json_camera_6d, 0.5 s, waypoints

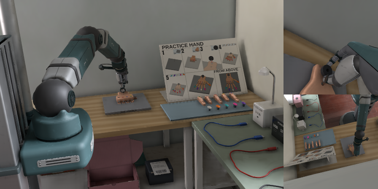R -97 -29 1762, 7 94 33, 20 -33 92, 11, tips 10 29 124, 19 66 125, 7 45 69. Base. Camera 591, -6 -94 -32
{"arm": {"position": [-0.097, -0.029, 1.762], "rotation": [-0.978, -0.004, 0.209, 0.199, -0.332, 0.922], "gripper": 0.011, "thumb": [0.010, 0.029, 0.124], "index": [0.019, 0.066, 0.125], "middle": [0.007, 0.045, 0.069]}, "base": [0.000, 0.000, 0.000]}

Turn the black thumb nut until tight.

{"arm": {"position": [-0.098, -0.030, 1.762], "rotation": [-0.978, -0.005, 0.209, 0.198, -0.331, 0.922], "gripper": 0.020, "thumb": [0.013, 0.023, 0.125], "index": [0.017, 0.071, 0.126], "middle": [0.007, 0.045, 0.068]}, "base": [0.000, 0.000, 0.000]}
